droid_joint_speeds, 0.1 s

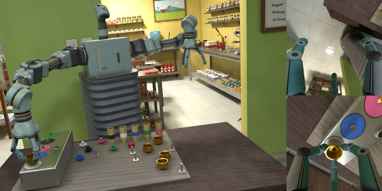R joints 86 46 -104 38 -106 92 63, 584 -529 131, 0 0 -100, 15 99 0, 40, tips 0 -28 146, 24 14 146, -25 13 146. L joints 116 87 -90 124 -130 143 -75, 304 439 338, 0 -1 -100, 53 -85 0, 142, tips 0 82 147, 71 -41 147, -71 -41 147. Torso joints 425. Base. Camera 1654 -521 561, -88 41 -23, 44 89 -10

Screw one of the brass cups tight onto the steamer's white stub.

[-0.01, 0.02, 0.10, 0.03, -0.10, 0.04, 2.10, 0.82, 0.000, 0.000, 0.000, 0.000, 0.000, 0.000, 0.000, 0.000, 0.000, 0.00, 0.00, 0.00, 0.00, 0.00, 0.00, 0.00, 0.00, 0.000, 0.000, 0.000, 0.000, 0.000, 0.000, 0.000, 0.000, 0.000, 0.000, 0.000, 0.000, 0.00]
